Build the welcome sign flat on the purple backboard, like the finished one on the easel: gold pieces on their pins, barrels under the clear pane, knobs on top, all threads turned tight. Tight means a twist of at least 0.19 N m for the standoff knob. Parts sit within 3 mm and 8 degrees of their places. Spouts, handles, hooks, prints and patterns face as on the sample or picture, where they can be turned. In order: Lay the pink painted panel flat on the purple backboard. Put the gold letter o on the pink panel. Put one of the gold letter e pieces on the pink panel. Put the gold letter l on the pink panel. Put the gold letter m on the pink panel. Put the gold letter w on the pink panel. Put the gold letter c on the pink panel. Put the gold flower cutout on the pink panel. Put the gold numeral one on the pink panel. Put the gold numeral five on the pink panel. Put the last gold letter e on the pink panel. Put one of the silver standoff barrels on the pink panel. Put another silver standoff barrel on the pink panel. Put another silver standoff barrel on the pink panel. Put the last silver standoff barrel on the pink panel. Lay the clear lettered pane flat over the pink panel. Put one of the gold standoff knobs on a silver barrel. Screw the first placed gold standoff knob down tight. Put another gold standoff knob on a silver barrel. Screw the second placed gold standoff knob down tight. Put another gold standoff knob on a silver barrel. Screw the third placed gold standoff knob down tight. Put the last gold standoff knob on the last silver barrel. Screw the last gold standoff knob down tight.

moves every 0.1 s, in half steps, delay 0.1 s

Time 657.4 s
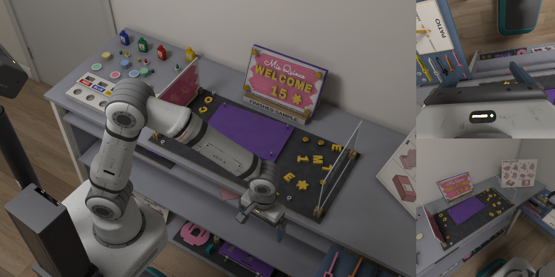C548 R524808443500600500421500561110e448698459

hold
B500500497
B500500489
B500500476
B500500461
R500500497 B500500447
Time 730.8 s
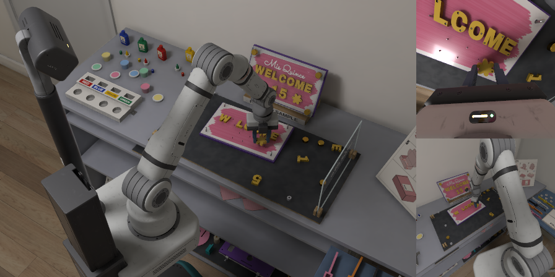C548 R534858569500600501600500501037e495727525

R500510503500500500500
hold
hold
hold
hold
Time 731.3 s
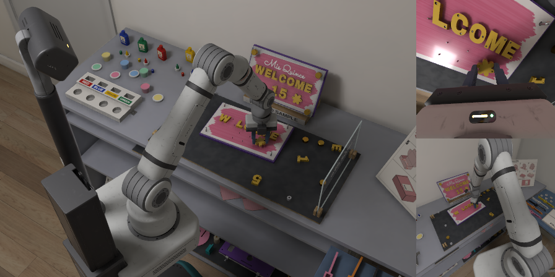C548 R534860569500600501600500500037e495729527

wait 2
R501500499
R500502497
R500504497500498500500
R499506499
R500506500
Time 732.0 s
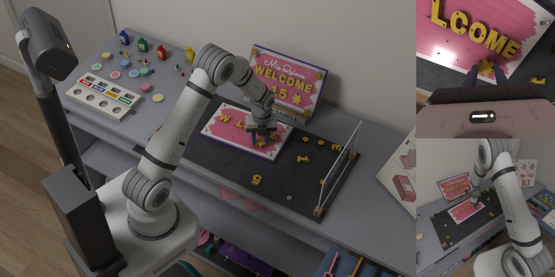C548 R534860569500600501600500501037e496729527

R500506500
R500504500
R500504500
R500504500
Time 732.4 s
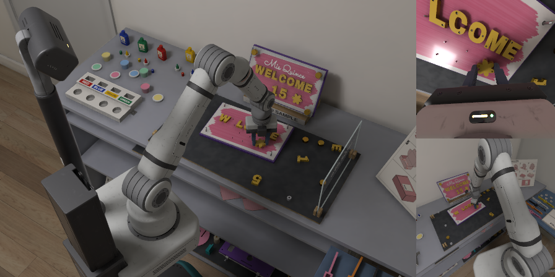C548 R534862569500600500600500501037e496730528

hold
R500500500500500500510
R500500500500500500509
hold
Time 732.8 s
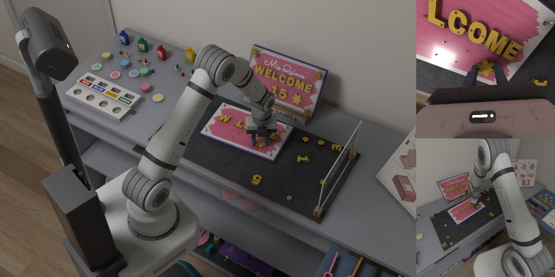C548 R534862569500600500600500501042e496730528

hold
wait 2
R501486499
R506470497500502500508
R524456488500504500500
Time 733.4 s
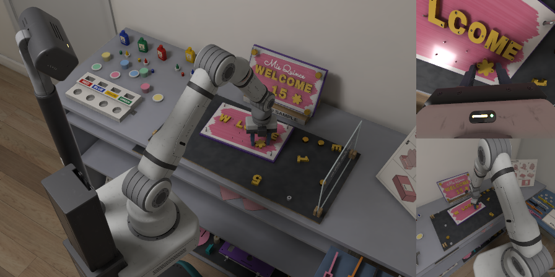C548 R534861569500600500600500501046e496729527

R550454477500506500500
R581464463500510500500
R603480454500512500500
R611494448500514500500
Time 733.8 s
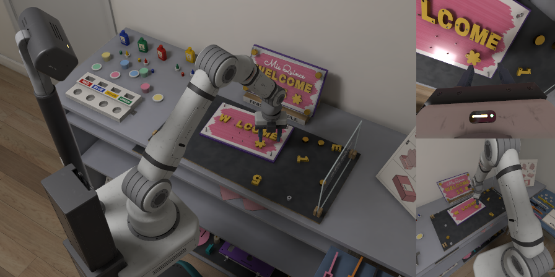C548 R542853565500600501600500498054e498726521

R608504451500514500500
R591516459500512500500
R568526470499510499500
R538528482499506499500
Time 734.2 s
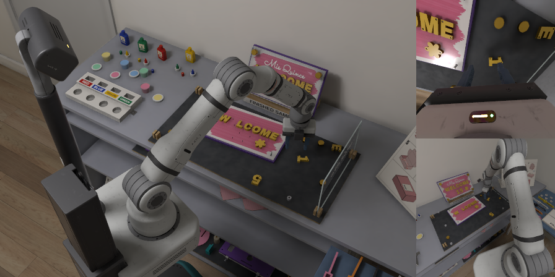C548 R565852555499600501599501487054e510733515

R513524493
R501514499
hold
hold
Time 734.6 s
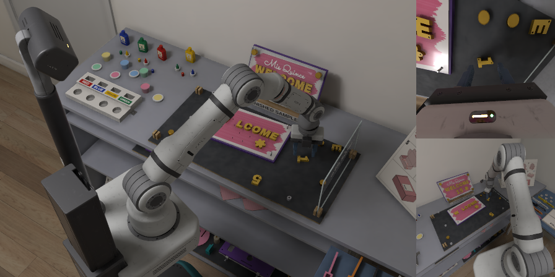C548 R572858551500600500599500484054e514738515

R499500501
hold
R500500500
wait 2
R500508500
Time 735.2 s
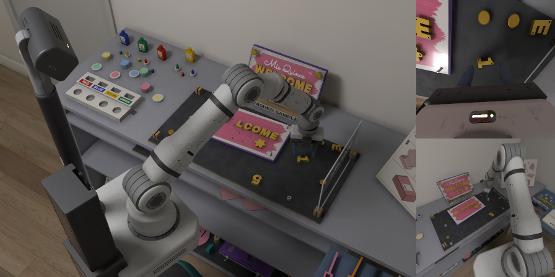C548 R572858551500600500599500484054e514738515

R500520500
R500530500
R500532500
R499524499
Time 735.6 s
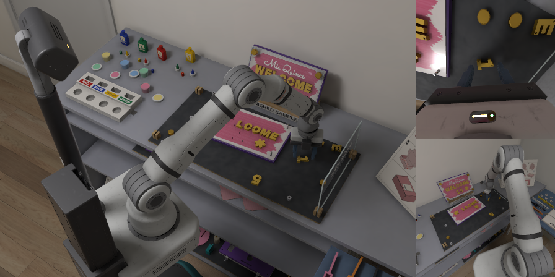C548 R572862551500600500599500484054e516740516

R499514499500500500477
R500506500
R500504500
hold
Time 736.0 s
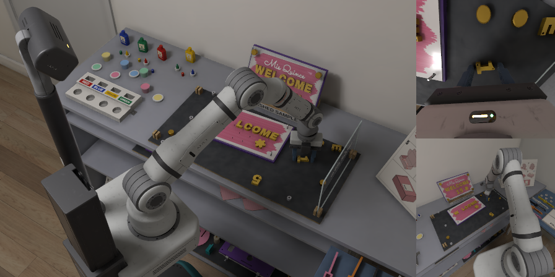C548 R572866551500600500599500484053e517743517

hold
hold
hold
hold
R499486501
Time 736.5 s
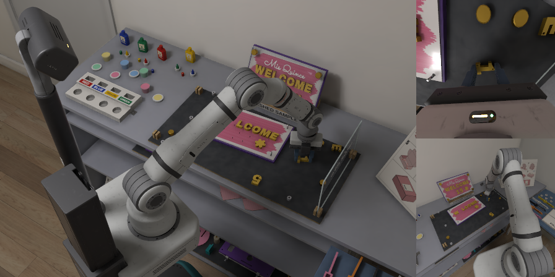C548 R572866551500600500599500484040e517743517

R496472501
R483460508500492500500
R464454518500482500500
R439456532500466500500
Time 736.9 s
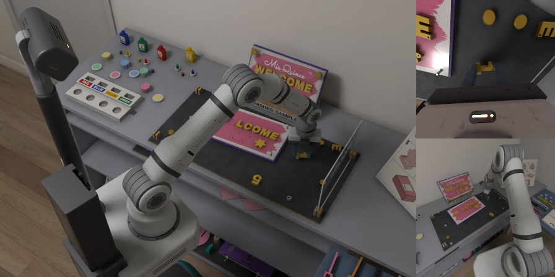C548 R570860553500600500599500488040e515739516

R414468541500452500500
R403480547500444500500
R397486549500442500500
R395492549501440501500
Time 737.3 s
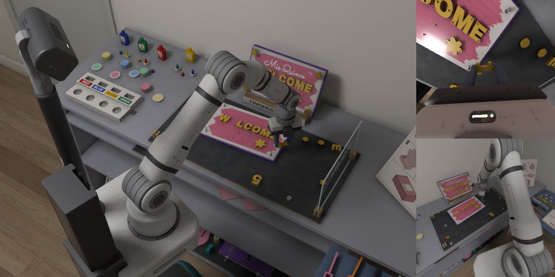C548 R554854561501600500598499519040e504730520

R395496549500440503500
R400500549499442501500
R404504548500442500500
R413508542501448501500
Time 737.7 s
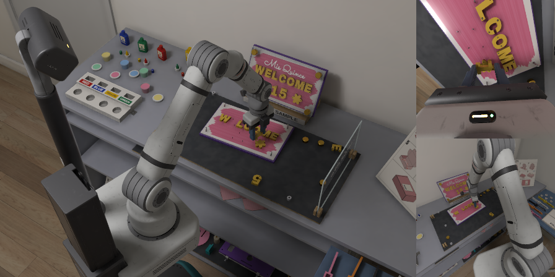C548 R529853573500600500576500565040e492725526

R427512534501454501500
R444520526501464501500
R460524519500476500500
R479522510500488500500
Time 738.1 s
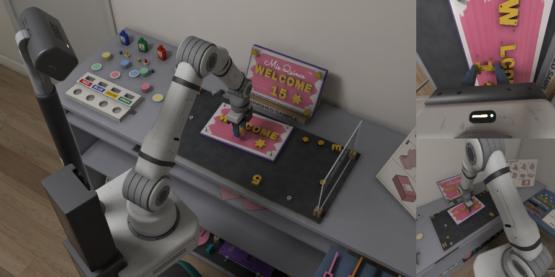C548 R514857580500600501552499585040e484725532

R493516504
R500510500
hold
hold
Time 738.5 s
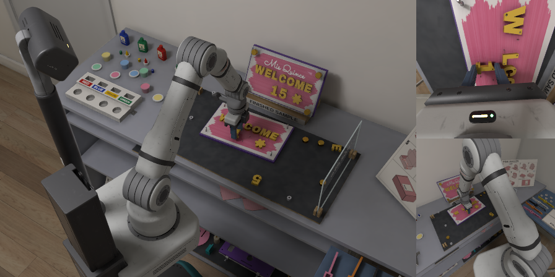C548 R512860581500600501549499587040e483727534

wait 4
R500500500
R500502500
R500504500
R500506500500498500500
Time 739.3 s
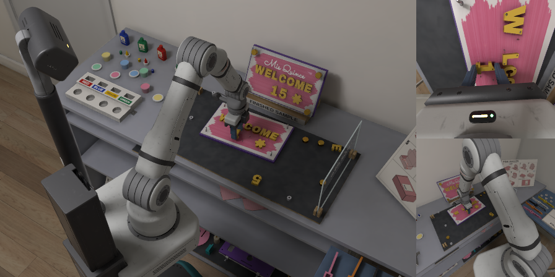C548 R512860581500600501549499587040e484727534

R500506500
R500506500
R500506500
R500506500
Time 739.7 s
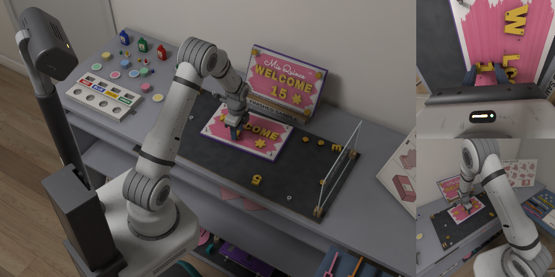C548 R513862581500600501549499587040e484728535

hold
R499502499
R499502499500500500510
R500502500500500500509
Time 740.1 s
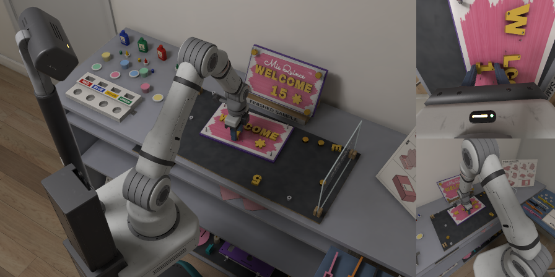C548 R512862581500600501549499587040e484728536

hold
hold
hold
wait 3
R500486497
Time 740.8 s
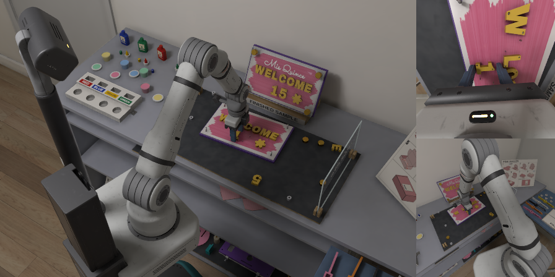C548 R513863581500600501549499587049e484729536

R502472493500500500505
R508458473
R515454449500498500500
R525462420500496500500
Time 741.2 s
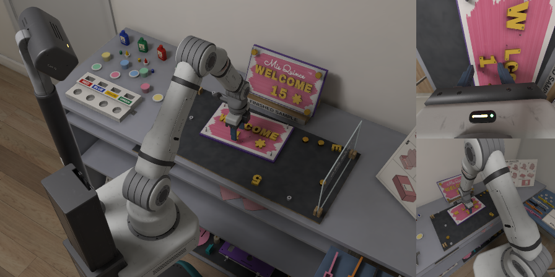C548 R514856577500600501548499587054e483725532

R533476396499496501500
R536488385499496501500
R534494383500494500500
R533500385499494499500
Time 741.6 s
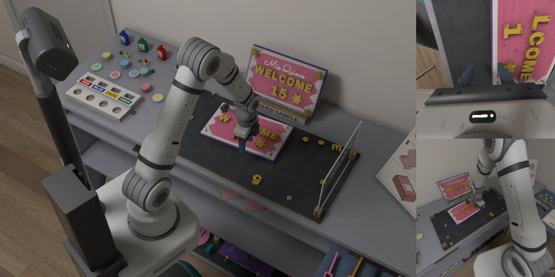C548 R520852554499600501545499589054e486716519

R533508390499496499500
R528518409499496499500
R522526431
R512528461499498501500
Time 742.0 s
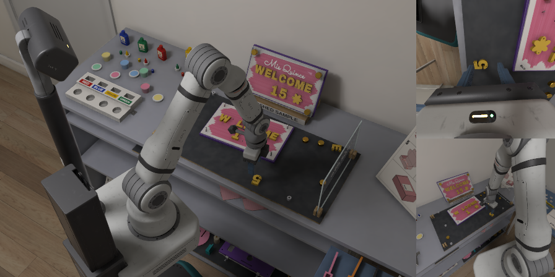C548 R527854532500600501542499591054e491713507

R504524485
R501514499
hold
R500500500
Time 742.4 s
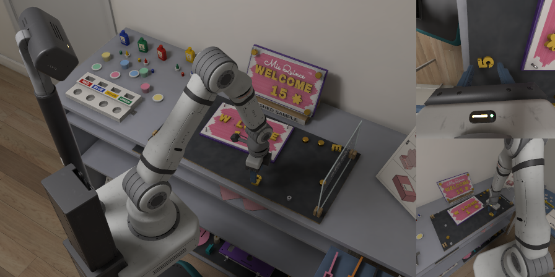C548 R528858529499600500542500591054e496716507

hold
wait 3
R500508500
R500520500
R500530500
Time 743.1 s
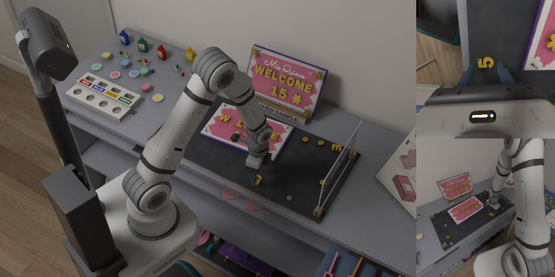C548 R528859529500600500542500591054e496716507

R500532500
R500524500
R500514500501498499477
R500506500
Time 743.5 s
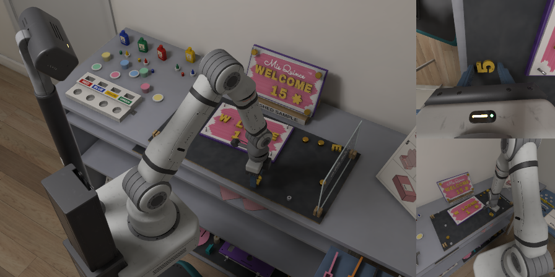C548 R528865529499600500542500591054e500721510

R499504499500500500500
hold
hold
hold
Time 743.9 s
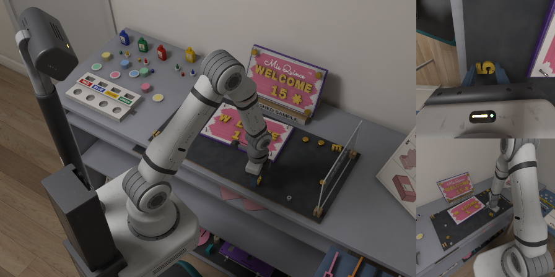C548 R528866529500600501541499591041e501721510

hold
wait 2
R500488500
R500474503500498500500
R497460511500486500500
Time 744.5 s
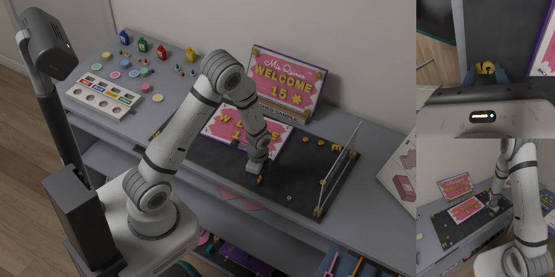C548 R528865529500600501541499591040e500721510

R495454521500468500500
R494462534500444500500
R494474542500422500500
R494482548500410500500
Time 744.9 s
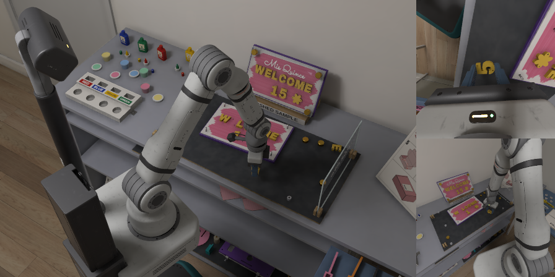C548 R527856535500600501510499599040e494716509

R491486551500406500500
R491490551500406500500
R492494552500406500500
R492496552500406500500
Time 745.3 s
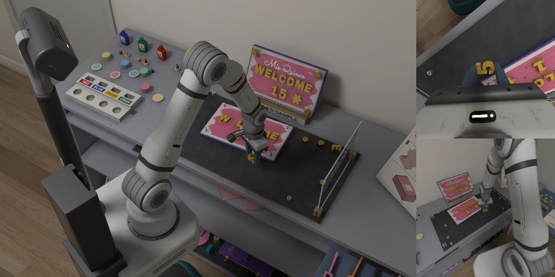C548 R525854546500600500443500582040e490716513

R491496551500406500500
R491496551500406500500
R492498552501406501500
R492502549501406501500
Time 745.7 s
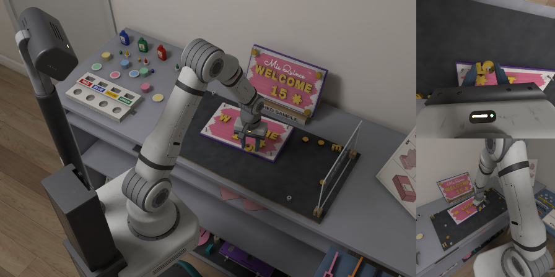C548 R523853557500600500403500524040e488718519

R492504549501406499500
R492504549501406499500
R492506547500406500500
R494508539500414500500
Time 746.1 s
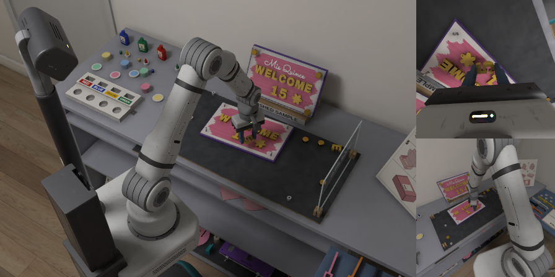C548 R522854568500600500411500455040e487721524

R494510534500424500500
R495514530500440500500
R495520521500458500500
R497522511503478500500
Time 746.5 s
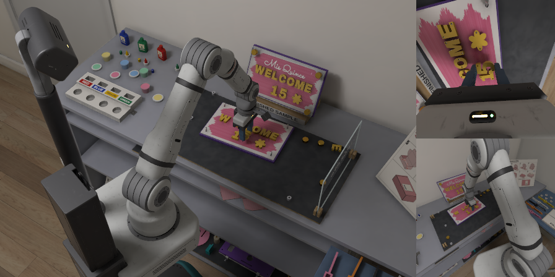C548 R521857575500600500445500416040e487725529

R500516503
R501510499500500500500
R500504500
hold
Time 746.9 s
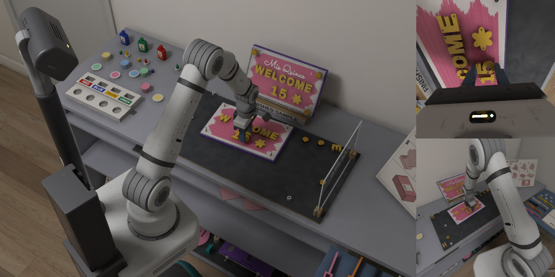C548 R521860576500600501451500413040e488727531

hold
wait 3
R500500500
R500502500
R500504500
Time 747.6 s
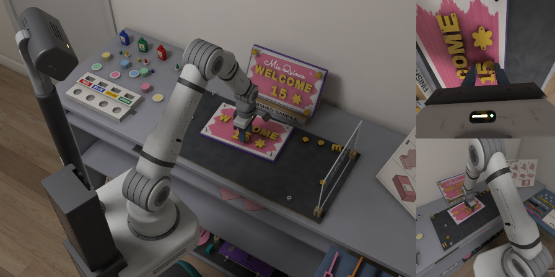C548 R521860576500600501450500413040e488727532

R500504500
R500506500
R500506500
R500506500
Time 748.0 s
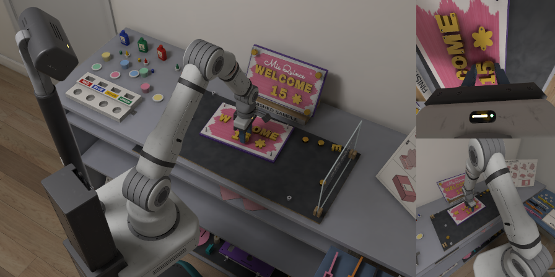C548 R521861576500600501450501413040e488728532

R500506500
hold
R500502497
R499502499500500500510
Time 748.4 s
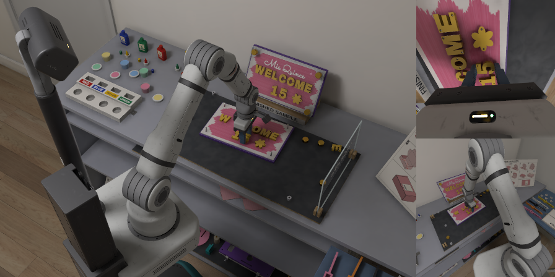C548 R521862576500600501450500413040e489729533

R500502500500500500509
hold
hold
hold
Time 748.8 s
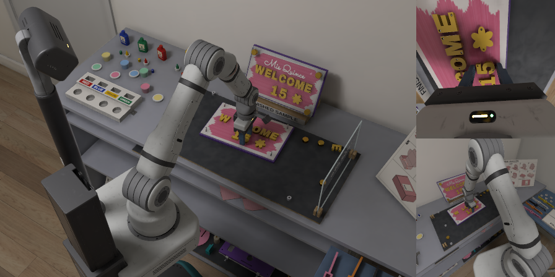C548 R521863576500600501450500413049e489729533

hold
R501486499
R506472500500502500490
R521464496501516501500
R544462494503536503500
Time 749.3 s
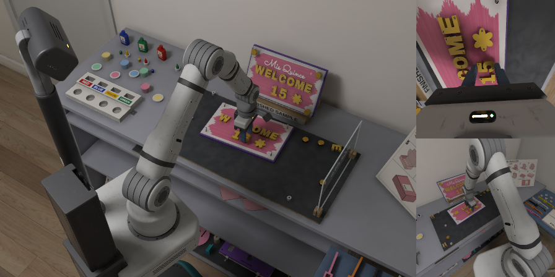C548 R521860576500600501450500413040e488727531

R567468491504560504500
R582478490506580506500
R594486490508592506500
R601490489510596504500
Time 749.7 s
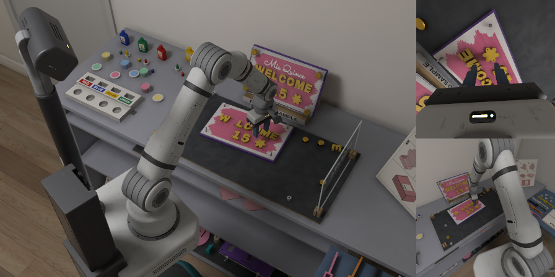C548 R537853574497600505414501449039e494726526

R605492488510598502500
R605494488510598502500
R605496488510598499500
R606498486510598496500
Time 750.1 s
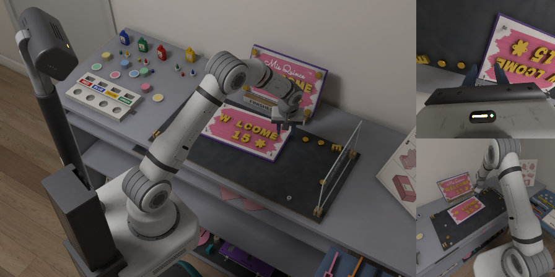C548 R560851572502599513402500521039e504731521

R606498486509598494500
R606500486507598493500
R605502485506598492500
R601504483504598490500
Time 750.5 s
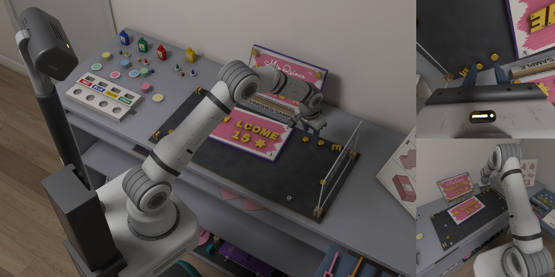C548 R584851568516598512443499582039e512738519

R592508483503594489500
R581510483500586489500
R564514485500570492500
R547518491499552493500
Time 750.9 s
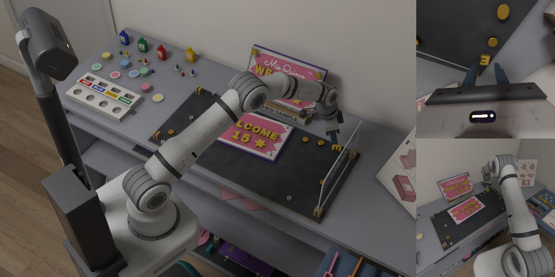C548 R603853565527596499506500600039e519750521

R528522495500530494500
R513522499
hold
R500504500500500500500
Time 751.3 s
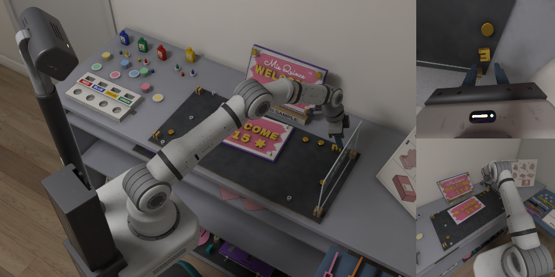C548 R608857564529596494525499597039e523759522

hold
hold
hold
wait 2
R500508500
